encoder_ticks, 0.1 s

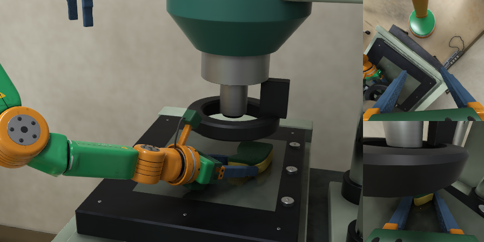R joints 12 36 -17 65 -55 10 -88, 533 -294 15, 94 15 -30, 15 -99 -2, 45. L joints 125 3 -93 75 124 -98 73, 329 -12 270, 0 0 -100, 0 100 0, 80. Torso joints 808. Camera 24 -950 425, 46 81 -36, 87 -50 1
2188,2458,1857,2792,1427,2166,1046,45,3473,2087,986,2897,3463,932,2875,80,808

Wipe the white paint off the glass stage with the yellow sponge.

2177,2469,1832,2822,1426,2139,1067,42,3472,2087,986,2896,3462,932,2874,80,808
